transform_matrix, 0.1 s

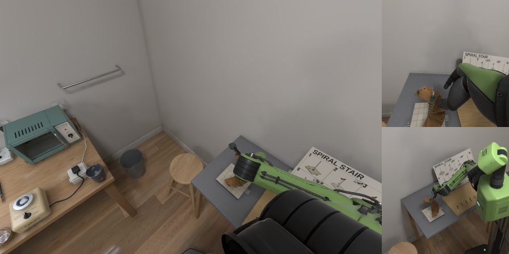R 314 -433 244, 35 -13 -93, -16 -98 7, 18, tips 15 24 124, 15 70 125, 6 44 74, -10 41 66. Base. Head -29 46. Camera 121 -39 836, 61 -33 -72, -48 -88 0
matrix: 0.921 -0.163 0.353 0.314 -0.125 -0.984 -0.127 -0.433 0.368 0.073 -0.927 0.244; gripper: 0.018; thumb: 0.015 0.024 0.124; index: 0.015 0.070 0.125; middle: 0.006 0.044 0.074; ring: -0.010 0.041 0.066
base: 0.000 0.000 0.000
head: -0.499 0.801

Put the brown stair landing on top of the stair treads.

matrix: 0.921 -0.163 0.353 0.314 -0.125 -0.984 -0.128 -0.433 0.369 0.074 -0.927 0.244; gripper: 0.017; index: 0.015 0.068 0.125
base: 0.000 0.000 -0.010
